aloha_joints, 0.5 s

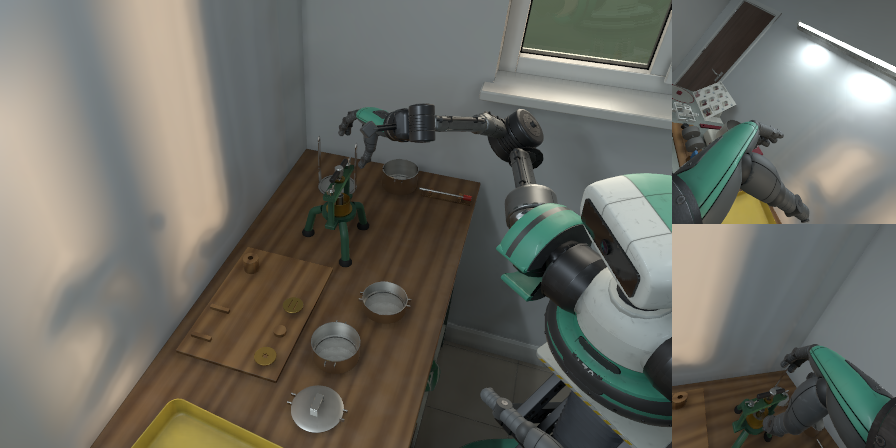R joints 81 129 -36 126 61 -103 86, 253 -605 385, 18 -39 -90, -8 -92 39, 75, tips 15 1 124, 24 92 125, 6 92 125, -10 41 66, -22 39 60. L joints 84 46 -28 108 -114 50 -81, 569 103 539, 29 -96 -4, -95 -28 -15, 96, tips 15 12 123, 21 -106 124, 4 -106 125, -13 -107 122, -28 -104 102. Torso joints 189. Base. Camera 833 303 1068, -39 -66 -64, -86 51 0
[1.467, 0.798, -0.494, 1.886, -1.987, 0.872, -1.420, 1.00, 0.015, 0.012, 0.123, 0.021, -0.106, 0.124, 0.004, -0.106, 0.125, -0.013, -0.107, 0.122, -0.028, -0.104, 0.102, 1.414, 2.255, -0.625, 2.199, 1.071, -1.800, 1.496, 0.79, 0.015, 0.001, 0.124, 0.024, 0.092, 0.125, 0.006, 0.092, 0.125, -0.010, 0.041, 0.066, -0.022, 0.039, 0.060, 0.189, 0.000, 0.000, 0.000]

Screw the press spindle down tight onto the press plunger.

done
